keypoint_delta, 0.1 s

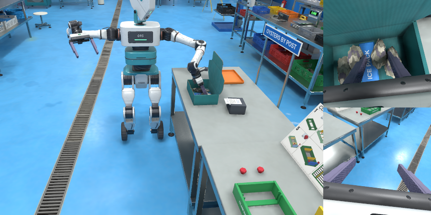R -493 594 1650, 46 58 -67, -82 0 -57, 128. L 362 928 1740, 47 88 5, 9 0 -100, 63. Base. Camera 972, 1 52 85, 100 -2 0

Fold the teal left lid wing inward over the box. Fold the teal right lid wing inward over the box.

R502505495459519492533507528 L499479501499500499499500499 B500500500
